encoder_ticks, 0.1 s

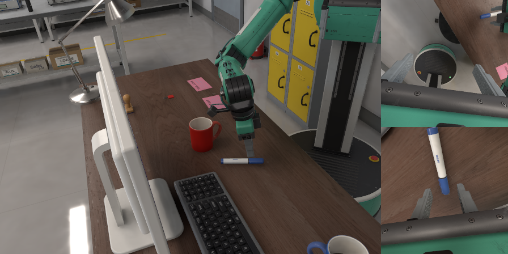R joints 50 25 -39 73 56 -103 97, 684 -224 63, -7 17 -98, -93 -36 0, 46. L joints 109 14 -88 84 -72 98 -108, 578 -14 398, 0 0 -100, 0 -100 0, 110. Torso joints 591. Camera 1447 6 688, -72 -41 -56, -45 89 -8
2616,2328,1603,2882,2682,880,3156,46,3288,2209,1048,3009,1225,3167,819,110,591

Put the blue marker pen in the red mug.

2615,2327,1597,2884,2683,885,3161,46,3288,2209,1048,3009,1225,3167,819,110,591
